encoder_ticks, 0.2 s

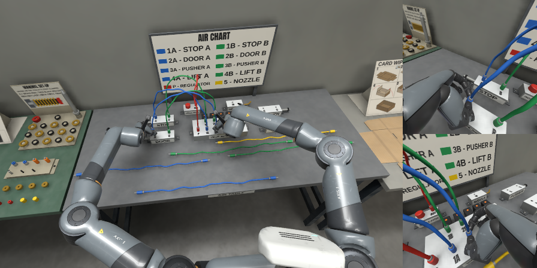R joints 105 38 -98 70 -105 50 -55, 727 34 69, 35 55 -75, 73 -67 -15, 1, tips 16 34 107, 25 57 109, 6 45 63, -14 43 56. L joints 81 82 -86 75 -85 36 -103, 725 342 70, 39 -54 -74, -69 -71 16, 0, tips 14 -35 107, 25 -57 109, 6 -45 63, -14 -43 56. Torso joints 517. Base. Camera 33 140 854, 64 -3 -77, -8 -100 -3
3238,2480,931,2839,850,2620,1420,1,16,34,107,25,57,109,6,45,63,-14,43,56,2967,2982,1074,2906,1076,2462,875,0,14,-35,107,25,-57,109,6,-45,63,-14,-43,56,517,0,0,2048

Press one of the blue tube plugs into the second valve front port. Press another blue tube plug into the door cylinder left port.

3237,2478,930,2841,842,2615,1432,0,20,45,102,24,45,101,6,45,62,-13,43,56,2964,2978,1076,2899,1083,2463,871,0,21,-43,103,24,-46,101,6,-46,61,-13,-44,56,517,0,0,2048
